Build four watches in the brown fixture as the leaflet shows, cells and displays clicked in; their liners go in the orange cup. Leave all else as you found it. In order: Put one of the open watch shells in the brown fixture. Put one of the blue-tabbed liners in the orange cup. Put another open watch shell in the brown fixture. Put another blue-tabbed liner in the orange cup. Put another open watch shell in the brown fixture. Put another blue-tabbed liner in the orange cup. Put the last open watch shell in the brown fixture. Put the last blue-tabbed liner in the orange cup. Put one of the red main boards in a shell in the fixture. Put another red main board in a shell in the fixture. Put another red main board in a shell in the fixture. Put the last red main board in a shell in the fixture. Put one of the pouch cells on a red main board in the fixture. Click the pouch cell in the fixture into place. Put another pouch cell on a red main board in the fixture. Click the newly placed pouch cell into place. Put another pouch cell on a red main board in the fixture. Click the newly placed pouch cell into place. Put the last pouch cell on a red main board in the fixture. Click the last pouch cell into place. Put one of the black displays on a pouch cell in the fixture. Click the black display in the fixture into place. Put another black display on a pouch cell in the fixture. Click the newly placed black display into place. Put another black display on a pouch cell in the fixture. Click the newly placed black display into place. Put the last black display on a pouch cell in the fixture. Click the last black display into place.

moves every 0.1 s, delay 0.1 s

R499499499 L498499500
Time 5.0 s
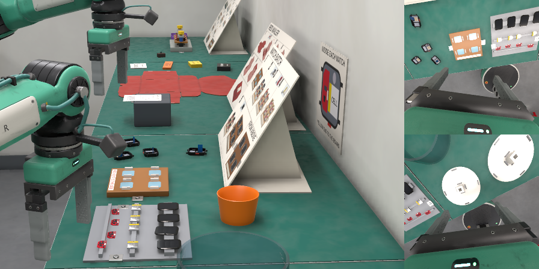C518 R454607449500600500473500404110e404564372 L452580578500600500472500404110e376549626

B501502503
B502509512
L499499500 B505518523
B507528535
B509537546
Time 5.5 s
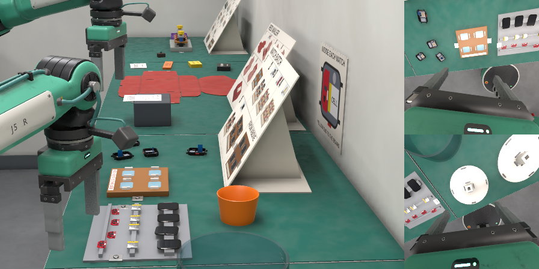C518 R459607464500600500479500402110e414564384 L449580592500600500478500402110e370549636

B510544555
B511550563
B511555570
B512560576
B513563579
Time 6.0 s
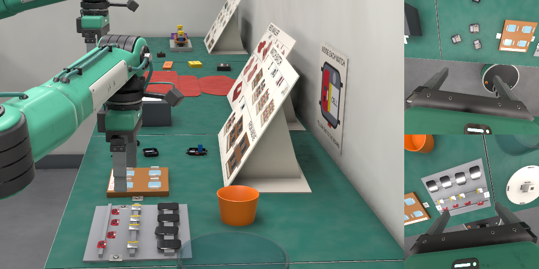C518 R469607517499600500499500400110e438564423 L433580641500600500499500400110e349549663

B513563580
B513563581
B512561578
B512558573
B511554568
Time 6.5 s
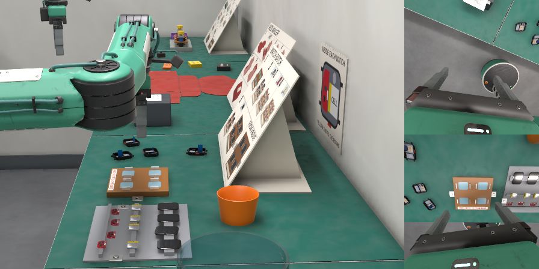C518 R463607598500600499531499405110e464564506 L389580704500600500530499405110e299549701

B511547560
B509540551
B508532541
B506523530
B504514518
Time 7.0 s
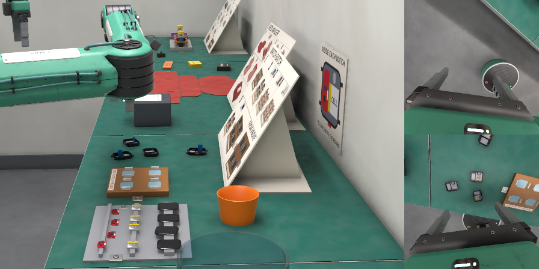C518 R448607641500600499547499412110e465564549 L357580732501600499546499411110e269548714

hold
hold
hold
hold
hold
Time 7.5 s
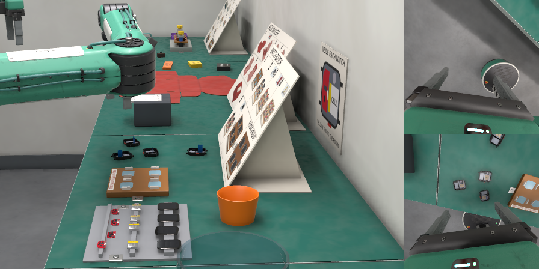C518 R447607643500600499548500412110e465564553 L356580733500600500547500412110e267548714

R500506495
R503514487500500500460
R505527479501500500460
R505537474501500500460
R505540474500499500465
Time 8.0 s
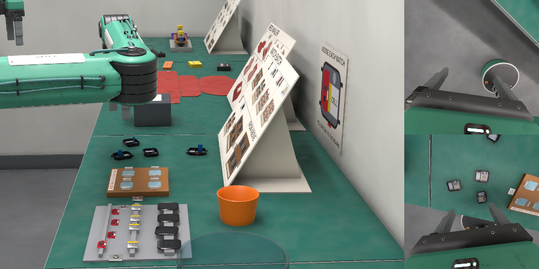C518 R449616637500600500548500412072e467568548 L355580734500600500547500412110e267549714

R504537479
R502527486
R501517493e501506493
R500507497
hold
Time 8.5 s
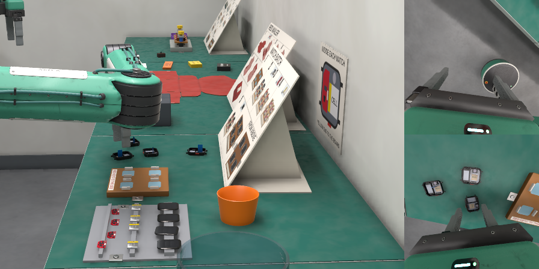C518 R450631630500600500549500413048e469577539 L355580734500600500547500412110e267549714

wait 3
R500499498
hold
R499498498
hold
hold
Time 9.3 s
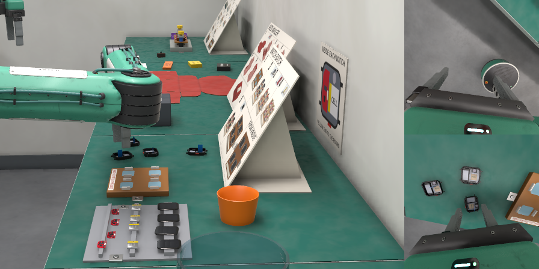C518 R450631629500600500549500413048e469577538 L356580734500600500547500412110e267549714

hold
R500504499
R500509499
R500514499501500500500
R500516498
R500514498
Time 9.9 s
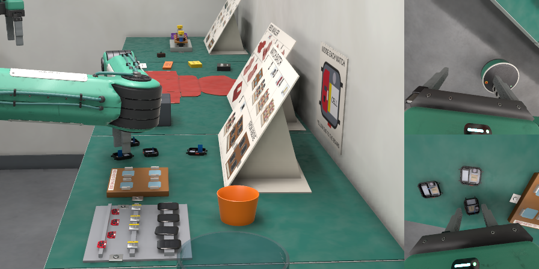C518 R450636629500600500549500413048e469580538 L355580734500600500547500412110e267549714

R500508499
R500503499
hold
hold
R499499499500500500484
hold
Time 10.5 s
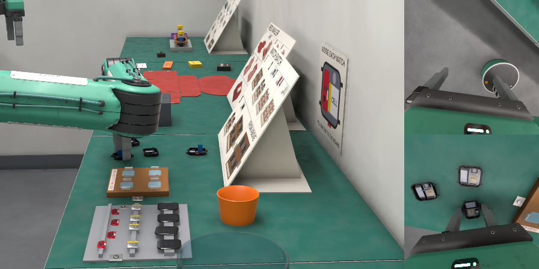C518 R450639629500600500549500413048e468581538 L355580734500600500547500412110e267549714

hold
hold
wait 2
R500488496500496500490
R501477491500490500500
R504471473500478500500
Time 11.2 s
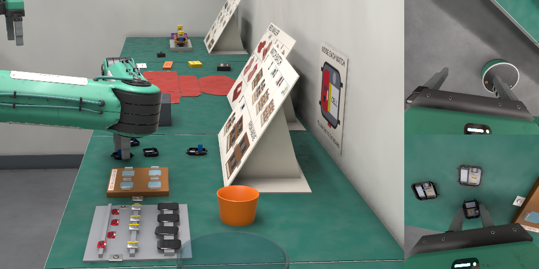C518 R451636628500600500552500415037e469579536 L356580734500600500547500412110e267549714

R507474454500468500500
R509483440500463500500e506486443
R510493436500462500500
R510498434500461500500
R510500434499461500500 L499499499
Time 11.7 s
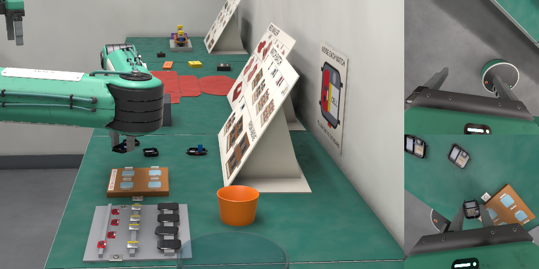C518 R455627602500600501591500459037e471574507 L356580733500600500547500412110e267549714

R509501436499465500500
R508502442499472500500
R506504458500484500500e487498459
R504505474500494500500e491499476
R502504489e496500490
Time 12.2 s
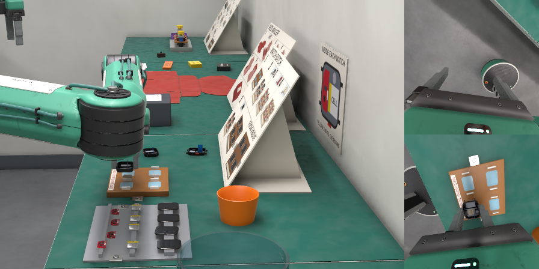C518 R459628576500600501600500506037e466573483 L355580733500600500547500412110e267549714

hold
hold
hold
R499503498
R499507498499500500500
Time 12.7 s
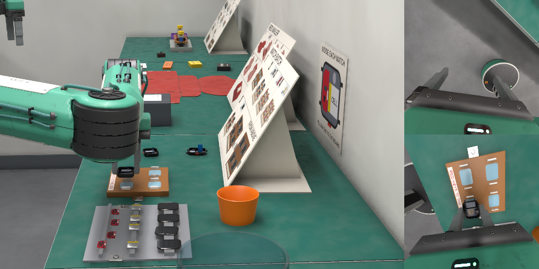C518 R460629573500600500600500507037e464573480 L356580734500600500547500412110e267549715

R500512498
R500514499
R500512499
R500507499
R499503499
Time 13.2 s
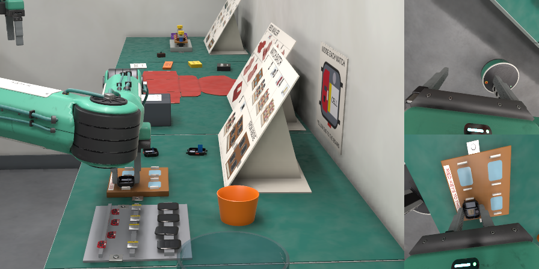C518 R460635573500600499600500507037e464576481 L356580734500600500547500412110e267549715

hold
hold
R500500499
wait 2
R500500499
R500500499500500500513
hold
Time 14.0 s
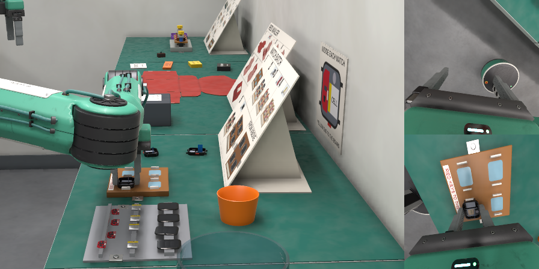C518 R460635573500600499600500507038e464576481 L355580734500600500547500412110e267548715

hold
hold
R499497499
R500493498
R501491497
R502493494
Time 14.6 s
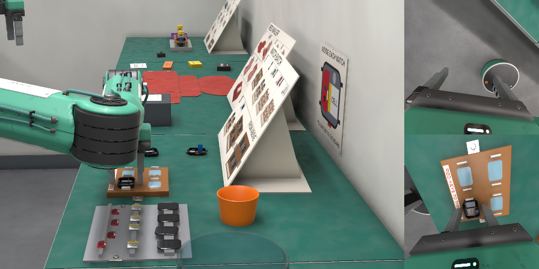C518 R460634573500600499600500507050e464576480 L356580734500600500547500412110e267549715

R503496493
hold
hold
R500500499500500500460
R500500499500500500460
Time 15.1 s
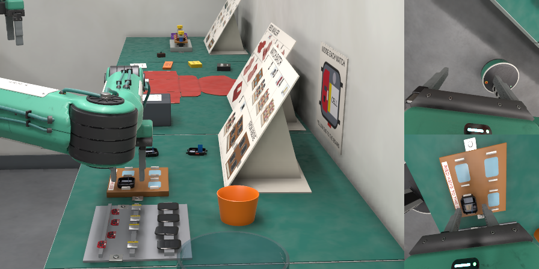C518 R461632571500600499600500507050e464575479 L356580734500600500547500412110e267549715

R500500499500500500460
R499499499500500499479
hold
R499500499
R500502499
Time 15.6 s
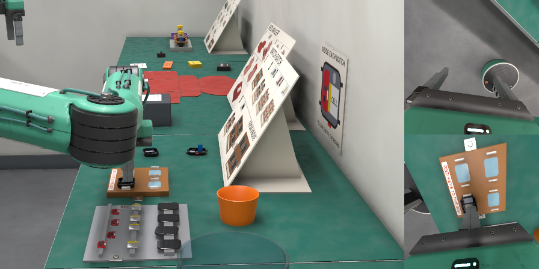C518 R461632571501600499600499507000e464575479 L356580734500600500547500412110e267549715

hold
hold
hold
R499495499
R500487498
R506476495
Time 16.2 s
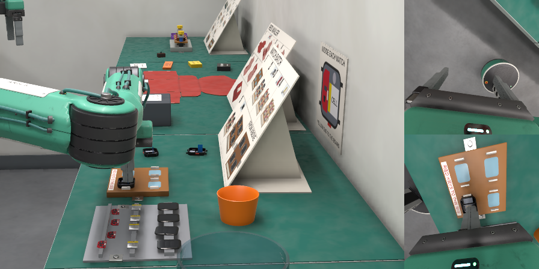C518 R461632571501600499600499507000e464574479 L356580734500600500547500412110e267549715

R514469491
R530473483
R544483475
R552491471501500501500e491495482
R554496470e492494484
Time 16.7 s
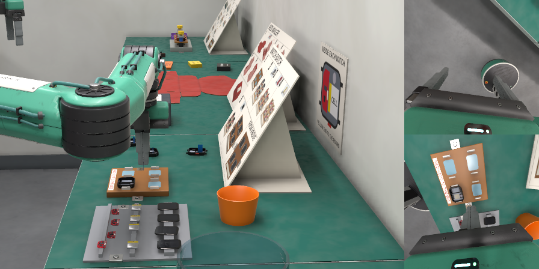C518 R476620563500600499600500507000e461570471 L355580734500600500547499412110e267549715

R554498470
R553499471
R554498471
R554498470
R550499472
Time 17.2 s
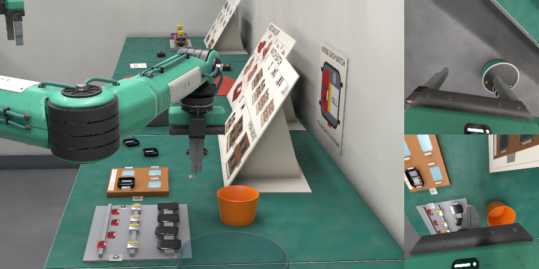C518 R505619548499600500600501507000e459569468 L356580734500600500547500412110e267549715

R544500475500500498500
R532501482e503498505
R520502489
R509501496
R502500499
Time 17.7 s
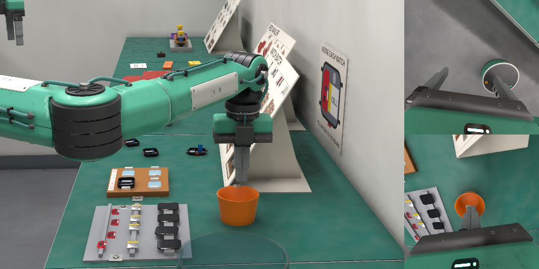C518 R523620538500600500600500507000e460568470 L356580733500600500547500412110e267549714

hold
hold
hold
hold
R499510499
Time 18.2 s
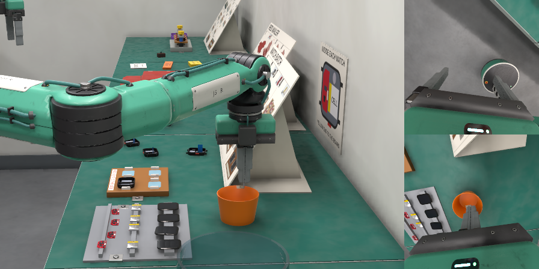C518 R523620539500600500600500507000e460568470 L356580733500600500547500412110e267549714

R498520498
R498523498
R499518499500500500512
R500510499
hold
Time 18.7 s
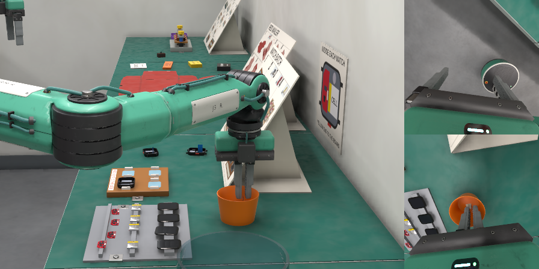C518 R522629538500600500600500507012e460571469 L356580733500600500547500412110e267549714

R499500499
hold
hold
hold
R500490500
R498481502500499500500
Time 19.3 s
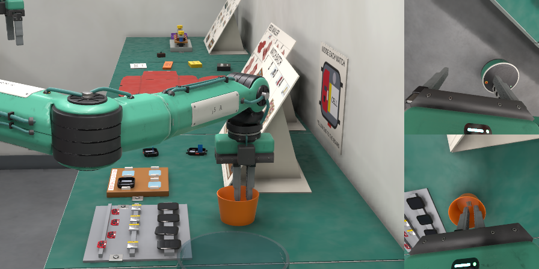C518 R522629538500600500600500507012e460572469 L356580733500600500547500412110e267549714

R493477511500496500500
R486479524500491500500e506492511
R479486539500484500500e510493519
R474493549500478500536
R472498553500475500500
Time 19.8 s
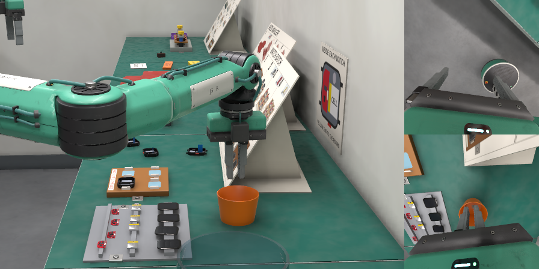C518 R517620548500600500598500520012e462568473 L356580733500600500547500412110e267548715

R472498554500475500500
R472499554500475500500e513501536
R473500554500475500500e512499538
R478499556500475500500e512500545
R483499557500475500500e511499550
